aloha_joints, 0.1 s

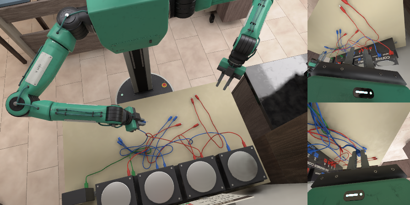R joints 73 44 -94 117 81 -53 -20, 474 -58 138, -1 50 -87, -100 -2 0, 12. L joints 96 95 -101 135 90 -57 -7, 429 352 260, 35 -37 -86, 72 70 0, 26. Torso joints 757. Base. Camera 801 -32 1098, -40 5 -91, 23 97 -4
[1.673, 1.653, -1.755, 2.352, 1.566, -0.988, -0.121, 0.23, 1.274, 0.761, -1.636, 2.042, 1.421, -0.928, -0.346, 0.11, 0.757, 0.000, 0.000, 0.000]

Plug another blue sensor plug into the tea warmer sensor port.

[1.672, 1.652, -1.755, 2.351, 1.566, -0.988, -0.120, 0.23, 1.276, 0.857, -1.607, 2.106, 1.308, -0.925, -0.084, 0.00, 0.757, 0.000, 0.000, 0.000]
